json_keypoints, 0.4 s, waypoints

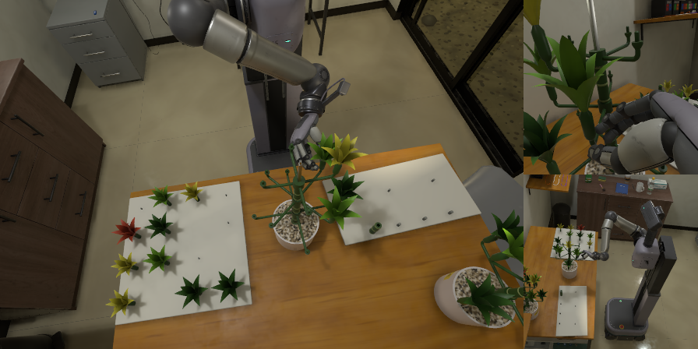R 532 18 276, 78 32 -55, 42 -90 8, 11, tips 13 28 105, 20 51 106, 6 52 106, -8 34 55. Base. Camera 826 -106 807, -48 -1 -88, 13 99 -9
{"arm": {"points": [439.3, -19.6, 341.0, 525.7, 32.5, 274.2, 539.1, 4.1, 276.8], "thumb": [12.8, 27.6, 104.6], "index": [20.0, 51.5, 105.7], "middle": [5.5, 51.9, 105.8], "ring": [-8.1, 33.8, 55.3]}, "base": [0.0, 0.0, 0.000]}

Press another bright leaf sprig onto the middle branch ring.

{"arm": {"points": [432.2, -23.0, 343.8, 515.9, 35.2, 276.5, 534.9, -5.2, 280.1], "thumb": [12.8, 19.1, 104.6], "index": [19.5, 58.9, 105.7], "middle": [5.5, 59.3, 105.6], "ring": [-8.1, 33.9, 55.9]}}
